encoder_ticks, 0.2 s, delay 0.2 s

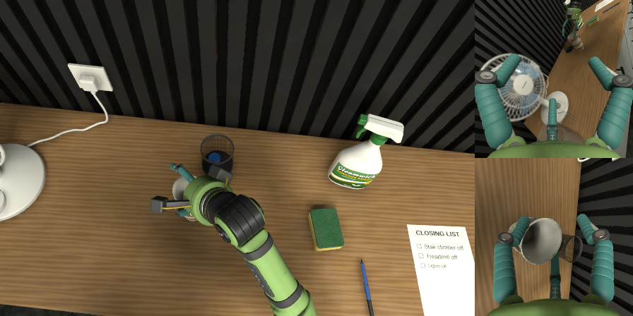R joints -26 37 51 136 -119 81 -91, 382 -432 148, 73 2 -68, 68 2 73, 78. L joints 50 28 -17 79 123 -91 109, 505 96 312, -16 -98 -7, -96 17 -21, 102. Torso joints 797. Camera 103 -309 849, 33 -32 -89, -63 -77 4
1754,2474,2626,3596,693,2973,1015,78,2614,2371,1859,2948,3446,1013,3290,102,797

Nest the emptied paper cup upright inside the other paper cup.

1736,2435,2592,3578,659,2926,976,76,2615,2370,1858,2947,3446,1014,3290,102,797
